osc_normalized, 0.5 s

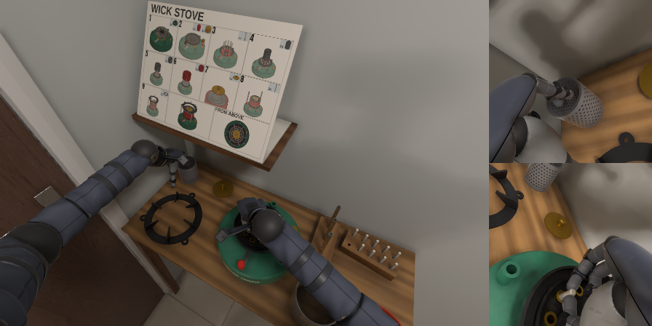R 493 77 121, 9 4 -100, 89 45 10, 0, tips 17 34 107, 19 55 108, 6 44 68, -10 41 61, -21 40 55. L 644 347 132, 0 0 -100, -100 4 0, 94, tips 15 8 124, 24 -102 126, 6 -102 126, -10 -40 66, -22 -39 60. Base. Camera 129 14 770, 68 12 -72, 18 -98 0

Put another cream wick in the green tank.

[0.000, 0.000, 0.000, 0.000, 0.000, 0.000, 0.82, -0.002, -0.020, 0.004, -0.008, 0.048, 0.001, 0.001, -0.006, 0.018, 0.001, -0.007, 0.020, -0.002, 0.000, 0.013, 0.000, 0.000, 0.000, 0.000, 0.000, 0.000, -0.96, 0.000, 0.000, 0.000, 0.000, 0.000, 0.000, 0.000, 0.000, 0.000, 0.000, 0.000, 0.000, 0.000, 0.000, 0.000, 0.000, 0.000, 0.000]
